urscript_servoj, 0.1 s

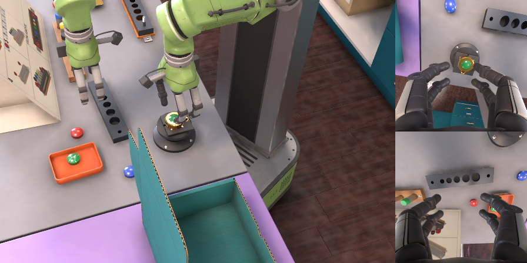R joints -17 9 48 43 136 125 93, 555 -50 115, 0 0 -100, 50 87 0, 74, tips 18 -45 147, 18 45 147, -18 45 147, -18 -45 146. L joints -6 -18 60 66 128 138 -153, 468 154 118, 0 0 -100, -30 -95 0, 44, tips 18 30 147, 18 -29 147, -18 -30 147, -18 30 147. Torso joints 847. Base. Camera 1095 714 1056, -50 -40 -77, -66 75 4
servoj([-0.3022, 0.1631, 0.8420, 0.7477, 2.3763, 2.1835, 1.6311]) # right
rq_move(105) # right
set_thumb([0.018, -0.045, 0.147]) # right
set_index([0.018, 0.045, 0.147]) # right
set_middle([-0.018, 0.045, 0.147]) # right
set_ring([-0.018, -0.045, 0.146]) # right
servoj([-0.1113, -0.3174, 1.0392, 1.1605, 2.2315, 2.4020, -2.6771]) # left
rq_move(167) # left
set_thumb([0.018, 0.030, 0.147]) # left
set_index([0.018, -0.029, 0.147]) # left
set_middle([-0.018, -0.030, 0.147]) # left
set_ring([-0.018, 0.030, 0.147]) # left
set_torso([0.847])
set_base([0.000, 0.000, 0.0000])

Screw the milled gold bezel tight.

servoj([-0.3021, 0.1675, 0.8377, 0.7454, 2.3774, 2.1812, 1.6324]) # right
rq_move(103) # right
set_thumb([0.018, -0.046, 0.147]) # right
set_middle([-0.018, 0.045, 0.146]) # right
set_ring([-0.018, -0.046, 0.146]) # right
servoj([-0.0092, -0.3369, 1.1716, 1.0530, 2.2120, 2.4274, -2.7967]) # left
rq_move(153) # left
set_thumb([0.019, 0.033, 0.147]) # left
set_index([0.018, -0.032, 0.147]) # left
set_middle([-0.018, -0.032, 0.147]) # left
set_ring([-0.018, 0.033, 0.147]) # left
set_base([0.000, 0.000, -0.0002])
